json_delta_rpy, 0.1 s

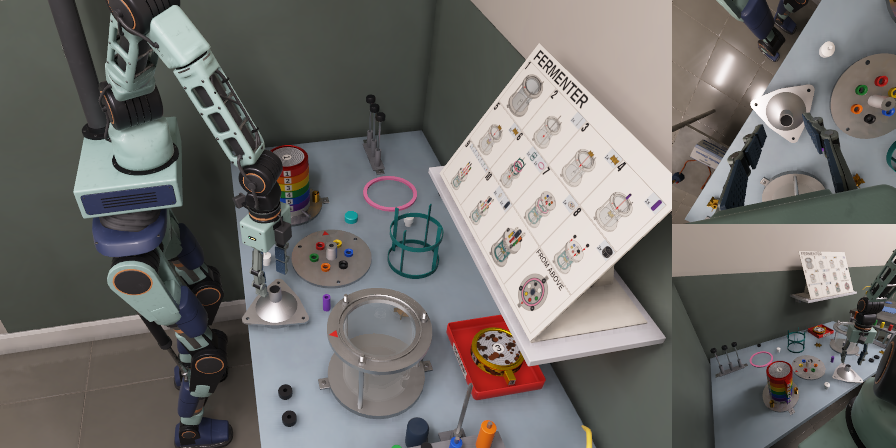R 275 -300 114, 0 0 -100, 66 75 0, 66. Base. Camera 235 -1204 1065, 15 73 -67, 98 -20 0

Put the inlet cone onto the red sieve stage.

{"arm": {"position": {"x": 1.1, "y": -0.1, "z": -5.9}, "rotation": {"roll": -0.5, "pitch": 0.1, "yaw": 0.0}, "grip": 0.30}}
